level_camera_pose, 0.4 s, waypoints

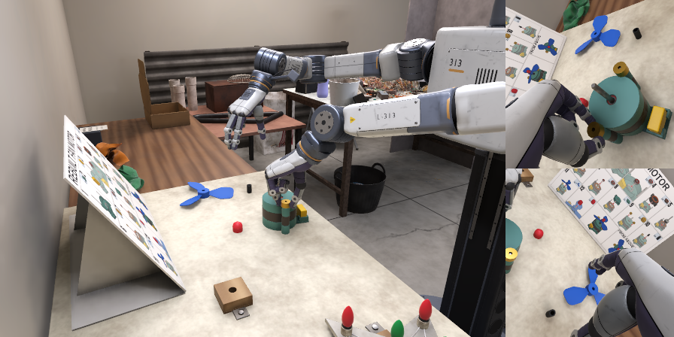R -19 302 940, 0 100 -1, -72 -1 -69, 96, tips 15 -11 124, 23 104 125, 7 104 126, -10 40 66, -21 38 59. L 66 380 723, 0 100 -1, 89 0 -45, 7, tips 16 -30 124, 15 -62 125, 7 -44 68, -9 -40 60, -21 -39 54. Base. Camera 462, -1 38 92, 100 2 0
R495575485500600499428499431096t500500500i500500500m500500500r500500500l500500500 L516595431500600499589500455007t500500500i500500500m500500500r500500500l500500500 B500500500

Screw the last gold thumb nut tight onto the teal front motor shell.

L517595431501600500600499509013t500504500i500496500m500500502r500500501l500500501
